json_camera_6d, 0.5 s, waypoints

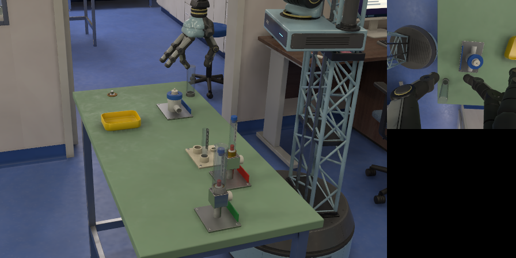R 13 -249 1955, -3 90 43, -93 12 -34, 55, tips 0 -41 176, 30 125 157, 0 38 178, -30 125 157. Camera 791, 3 -90 -43
{"arm": {"position": [0.013, -0.249, 1.955], "rotation": [0.357, 0.408, -0.840, -0.933, 0.123, -0.337], "gripper": 0.055, "thumb": [0.000, -0.041, 0.176], "index": [0.030, 0.125, 0.157], "middle": [0.000, 0.038, 0.178], "ring": [-0.030, 0.125, 0.157]}}

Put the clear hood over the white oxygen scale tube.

{"arm": {"position": [-0.010, -0.282, 2.079], "rotation": [0.511, 0.381, -0.771, -0.859, 0.197, -0.472], "gripper": 0.056, "thumb": [0.000, -0.041, 0.176], "index": [0.030, 0.125, 0.157], "middle": [0.000, 0.038, 0.178], "ring": [-0.030, 0.125, 0.157]}}
